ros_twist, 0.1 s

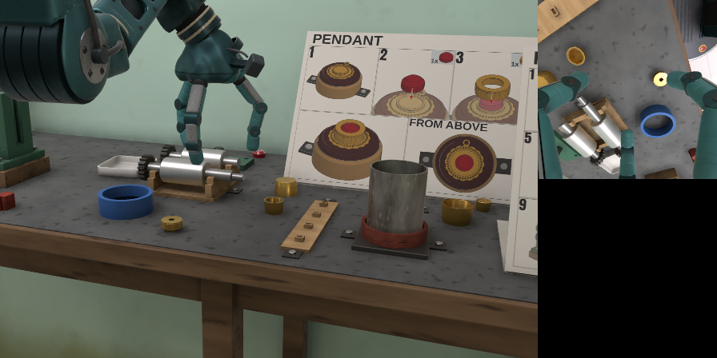R 399 55 119, 1 -1 -100, -75 67 -1, 100, tips 0 -58 152, 51 29 152, -50 29 152. Base. Camera -237 -468 317, 80 53 -29, 56 -83 1

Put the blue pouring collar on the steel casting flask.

twist: {linear: {x: -0.073, y: 0.216, z: -0.026}, angular: {x: 0.00, y: -0.03, z: 0.19}}
gripper: {position: 0.101}
thumb: {thumb_x: 0.000, thumb_y: 0.000, thumb_z: 0.000}
index: {index_x: 0.000, index_y: 0.000, index_z: 0.000}
middle: {middle_x: 0.000, middle_y: 0.000, middle_z: 0.000}
cmd_vel: {linear: {x: 0.000, y: 0.000}, angular: {z: 0.00}}
